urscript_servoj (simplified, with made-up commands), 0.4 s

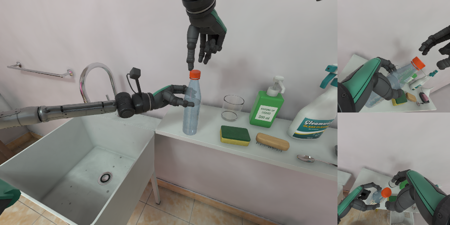R joints 121 -3 -88 63 -102 95 -99, 524 109 1286, 3 5 -100, 96 -27 1, 59, tips 15 10 124, 24 84 125, 6 84 125, -10 41 65, -22 40 58. L joints 81 72 -91 114 61 3 105, 530 119 1161, 16 -97 -16, -99 -16 -1, 54, tips 16 -8 124, 24 -76 126, 6 -77 126, -10 -43 56, -22 -42 51. Torso joints 333. Camera 104 33 1406, 76 30 -58, 36 -93 -2
right: servoj([2.1096, -0.0566, -1.5317, 1.0968, -1.7811, 1.6564, -1.7356])
right: rq_move(97)
right: set_thumb([0.015, 0.010, 0.124])
right: set_index([0.024, 0.084, 0.125])
right: set_middle([0.006, 0.084, 0.125])
right: set_ring([-0.010, 0.041, 0.065])
right: set_little([-0.022, 0.040, 0.058])
left: servoj([1.4159, 1.2637, -1.5824, 1.9929, 1.0630, 0.0459, 1.8299])
left: rq_move(113)
left: set_thumb([0.016, -0.008, 0.124])
left: set_index([0.024, -0.076, 0.126])
left: set_middle([0.006, -0.077, 0.126])
left: set_ring([-0.010, -0.043, 0.056])
left: set_little([-0.022, -0.042, 0.051])
set_torso([0.333])

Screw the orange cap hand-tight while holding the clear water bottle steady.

right: servoj([2.1068, 0.1827, -1.4469, 1.3730, -1.7488, 1.6073, -1.6530])
right: rq_move(96)
right: set_ring([-0.010, 0.040, 0.066])
right: set_little([-0.021, 0.040, 0.059])
left: servoj([1.4160, 1.2640, -1.5834, 1.9931, 1.0624, 0.0459, 1.8300])
left: rq_move(24)
left: set_thumb([0.015, 0.006, 0.124])
left: set_index([0.024, -0.099, 0.125])
left: set_middle([0.006, -0.097, 0.125])
left: set_ring([-0.010, -0.040, 0.062])
left: set_little([-0.021, -0.039, 0.056])
